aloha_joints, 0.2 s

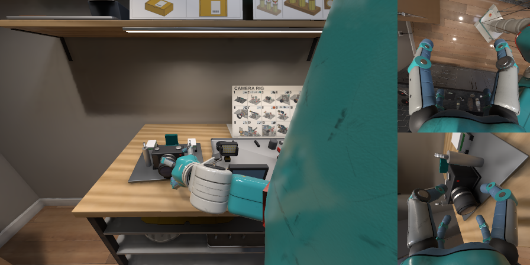R joints -19 14 -26 119 -49 -61 -80, 372 -311 88, 78 -41 -46, -6 69 -72, 80, tips 0 -46 123, 47 0 124, 0 47 123, -47 0 124. L joints 157 90 -122 91 -53 115 -63, 323 425 627, 0 0 -100, 0 -100 0, 126, tips 0 73 123, 73 0 123, 0 -73 123, -73 0 123. Torso joints 664. Base. Head -55 28. Camera 127 -74 386, 51 -72 -47, -82 -57 0
[2.735, 1.570, -2.125, 1.585, -0.916, 2.016, -1.097, 1.00, 0.000, 0.073, 0.123, 0.073, 0.000, 0.123, 0.000, -0.073, 0.123, -0.073, 0.000, 0.123, -0.324, 0.236, -0.459, 2.071, -0.849, -1.058, -1.398, 0.63, 0.000, -0.046, 0.123, 0.047, 0.000, 0.124, 0.000, 0.047, 0.123, -0.047, 0.000, 0.124, 0.664, 0.000, 0.000, 0.000, -0.960, 0.490]

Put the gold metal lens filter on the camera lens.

[2.735, 1.570, -2.125, 1.585, -0.917, 2.015, -1.097, 1.00, 0.000, 0.073, 0.123, 0.073, 0.000, 0.123, 0.000, -0.073, 0.123, -0.073, 0.000, 0.123, -0.303, 0.407, -0.383, 2.218, -0.483, -1.206, -1.686, 0.56, 0.000, -0.041, 0.123, 0.042, 0.000, 0.124, 0.000, 0.042, 0.123, -0.042, 0.000, 0.124, 0.664, 0.000, 0.000, 0.000, -0.960, 0.490]
